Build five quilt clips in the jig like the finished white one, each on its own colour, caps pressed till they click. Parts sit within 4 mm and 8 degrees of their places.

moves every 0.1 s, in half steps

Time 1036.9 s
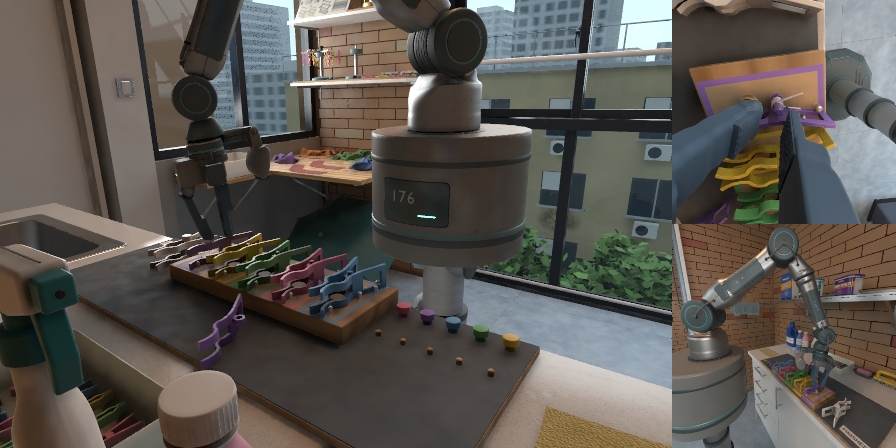C517 R445566459511599505588488546023e481418471

R511472483500504500500
R521470457499510502500
R529474430498516504500
R536482408497524505500
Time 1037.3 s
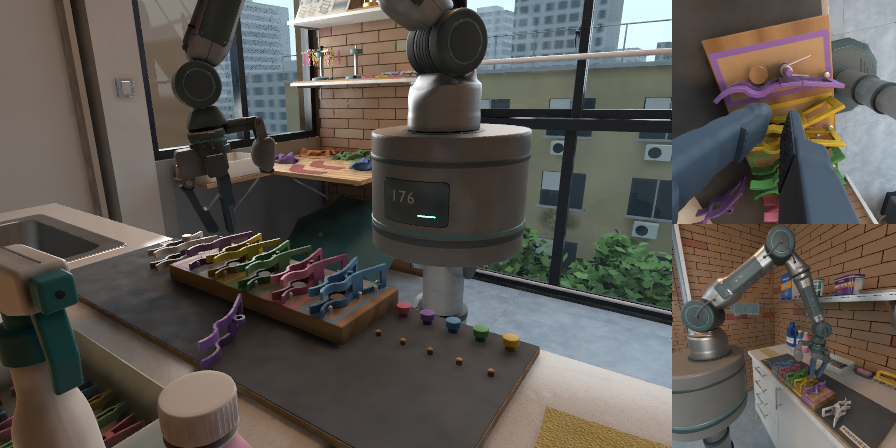C517 R449561448509599503592490538014e486414467

R537492398497528507500
R538498397497528507500
R537504399498528508500
R538510398498530508500
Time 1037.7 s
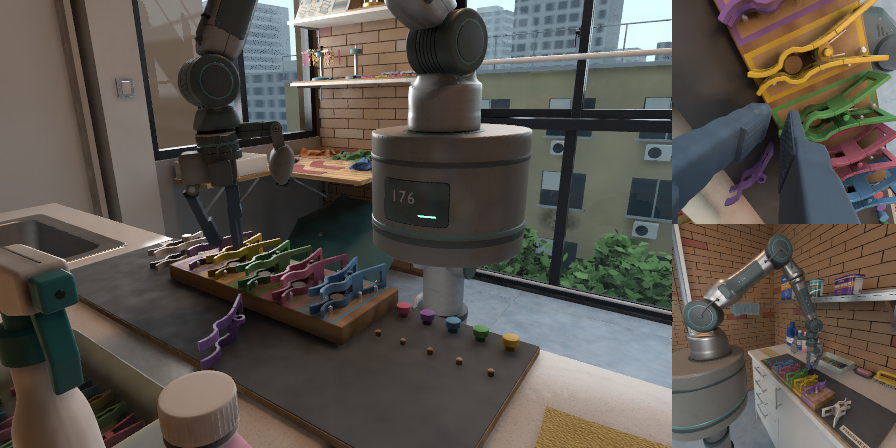C517 R456561426504600501598496518015e493414455

R535518405497528505500
R531524414497524506500
R525526434497518506500
R517526457498510504500
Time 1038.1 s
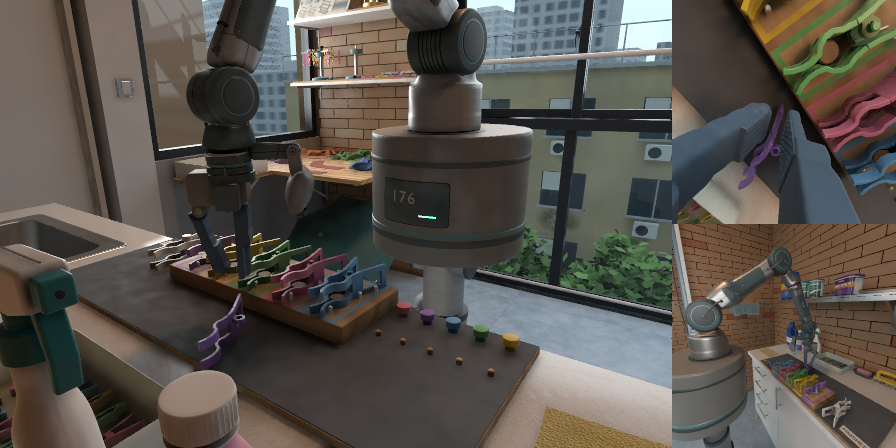C517 R462567409500600501600500502014e498419443

R511520480
R504514492
R502506498
R502502500
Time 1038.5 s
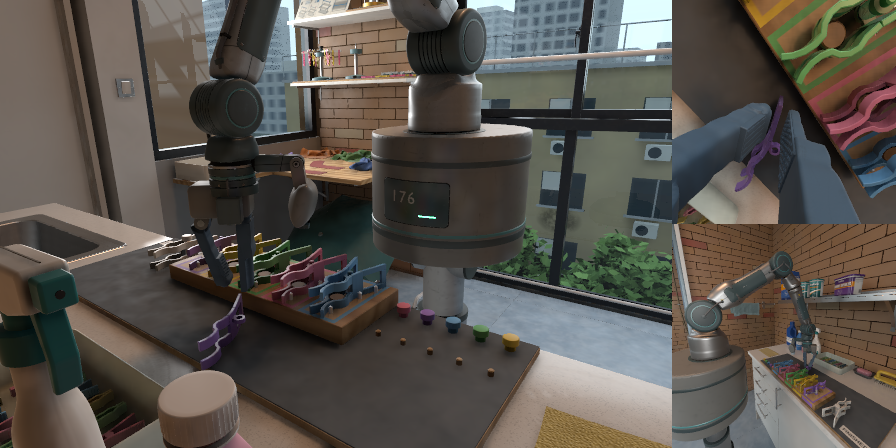C517 R463570407500600500600500501015e498422440

hold
R502498502
R500498502500502500500
hold
R502498502500500500500
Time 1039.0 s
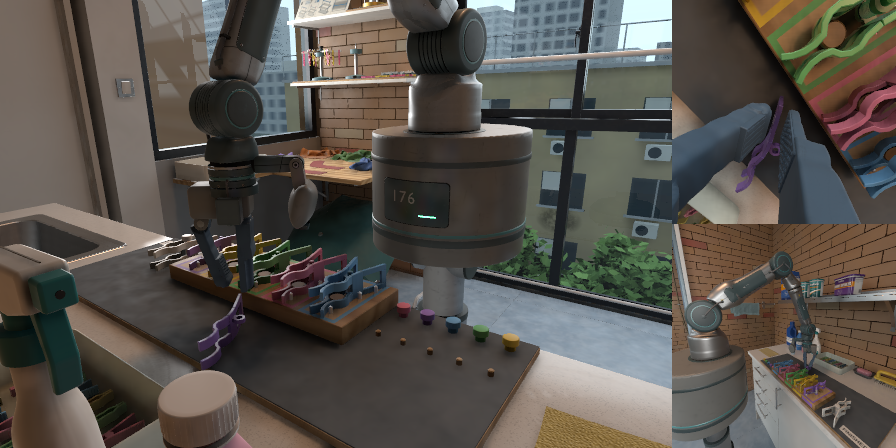C517 R462570407500600500600500500015e497422440

hold
R502498502
R500508502
R500520504
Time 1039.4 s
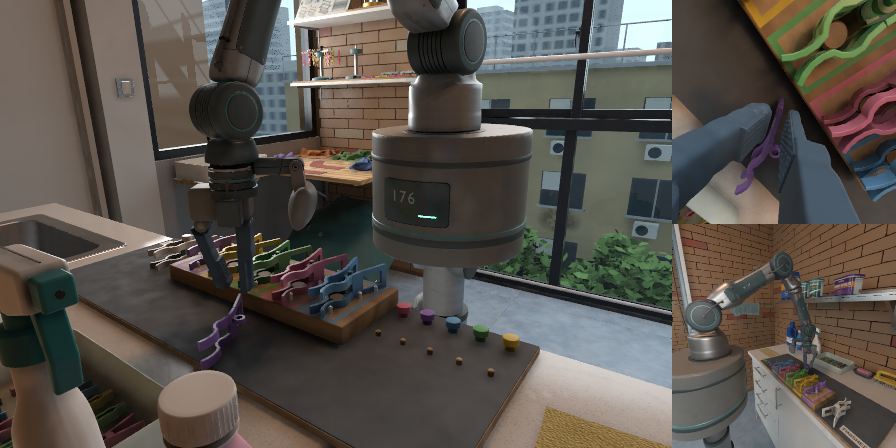C517 R462572407500600500600500501015e497423440

R500530502502498498500
R500532502
R500526502500500500500
R500518502
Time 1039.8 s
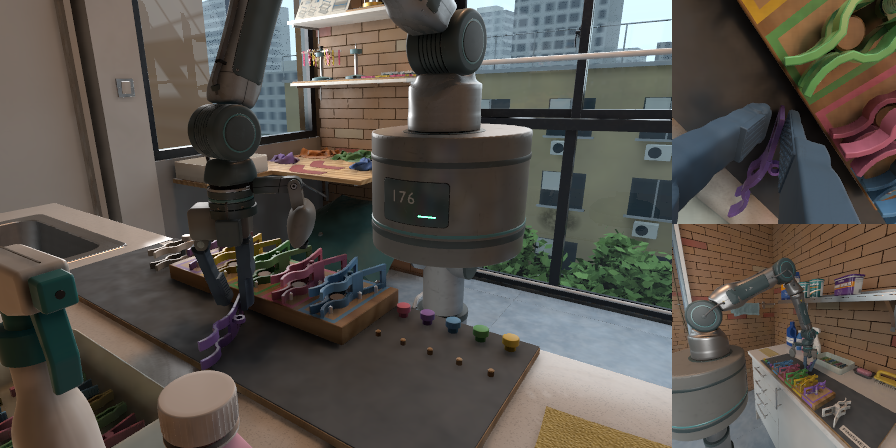C517 R462578408501600501600499501015e494428438

R500508500
R502504500
hold
R502500502
